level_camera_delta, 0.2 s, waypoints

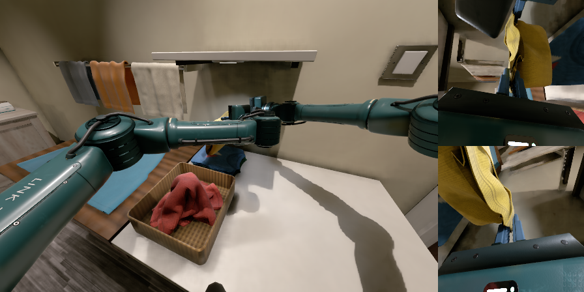R 77 198 600, -75 21 63, -13 -98 16, 8. L 21 192 477, -39 25 88, 5 97 -26, 8. Base. Head -1 31. Camera 428, 0 52 85, 100 0 0

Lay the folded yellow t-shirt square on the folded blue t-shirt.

R481504510501499500497 L483504510500498500497 B500500500
